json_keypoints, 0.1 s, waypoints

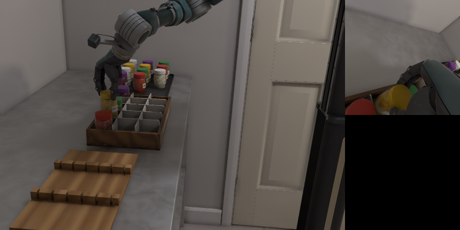R 567 24 121, 1 0 -100, 70 -71 1, 39, tips 15 18 124, 23 72 126, 7 73 125, -10 42 56, -22 42 51. Base. Camera 316 1021 446, 6 -93 -36, -100 -8 3
{"arm": {"points": [566.1, 23.8, 240.8, 545.9, 44.7, 120.7, 587.7, 2.5, 121.0], "thumb": [15.3, 18.3, 124.3], "index": [23.4, 72.1, 125.5], "middle": [6.6, 73.2, 125.3], "ring": [-9.8, 42.3, 56.2], "little": [-22.0, 41.6, 50.9]}, "base": [0.0, 0.0, 0.000]}

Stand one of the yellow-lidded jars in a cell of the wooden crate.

{"arm": {"points": [565.6, 26.8, 206.8, 550.8, 41.5, 86.5, 582.5, 9.7, 87.1], "thumb": [16.2, 33.3, 121.6], "index": [22.5, 64.8, 124.2], "middle": [6.5, 65.7, 123.2], "ring": [-9.9, 41.7, 56.4], "little": [-21.4, 40.8, 51.7]}, "base": [0.1, -0.8, 0.000]}
